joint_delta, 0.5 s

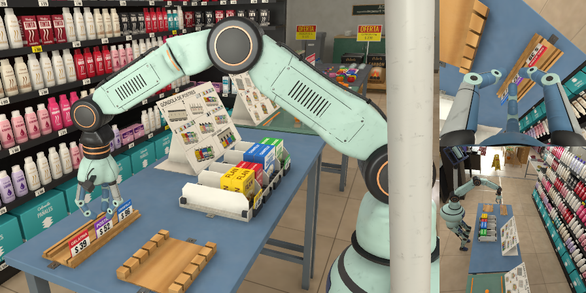R joints -20 40 72 -4 56 16, 578 210 116, 7 2 -100, 99 10 8, 26, tips 0 -21 147, 18 10 147, -18 10 147. Torso joints 279. Base. Camera -90 718 565, 50 -79 -35, -85 -53 -3

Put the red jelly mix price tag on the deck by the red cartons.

R473643254492616524501t500500500i500500500m500500500 B500500500
